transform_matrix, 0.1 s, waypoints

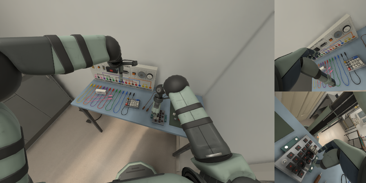R 467 -197 57, 12 -6 -99, -87 47 -13, 16, tips 13 20 105, 12 62 107, 5 36 62, -9 34 56. L 572 27 360, 0 0 -100, -100 0 0, 81, tips 13 10 103, 18 -89 104, 3 -89 105, -11 -90 102. Base. Camera 136 -10 683, 67 -9 -73, -13 -99 0
right matrix: -0.471 -0.874 0.122 0.467 -0.882 0.468 -0.058 -0.197 -0.006 -0.135 -0.991 0.057; gripper: 0.016; thumb: 0.013 0.020 0.105; index: 0.012 0.062 0.107; middle: 0.005 0.036 0.062; ring: -0.009 0.034 0.056
left matrix: 0.000 -1.000 -0.002 0.572 -1.000 0.000 0.001 0.027 -0.001 0.002 -1.000 0.360; gripper: 0.081; thumb: 0.013 0.010 0.103; index: 0.018 -0.089 0.104; middle: 0.003 -0.089 0.105; ring: -0.011 -0.090 0.102
base: 0.000 0.000 0.000

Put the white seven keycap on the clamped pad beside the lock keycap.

right matrix: -0.538 -0.835 0.116 0.472 -0.843 0.534 -0.067 -0.205 -0.006 -0.134 -0.991 0.060; gripper: 0.015; thumb: 0.013 0.021 0.105; index: 0.013 0.059 0.106; middle: 0.005 0.037 0.062
left matrix: 0.000 -1.000 -0.001 0.571 -1.000 0.000 0.001 0.026 -0.001 0.001 -1.000 0.360
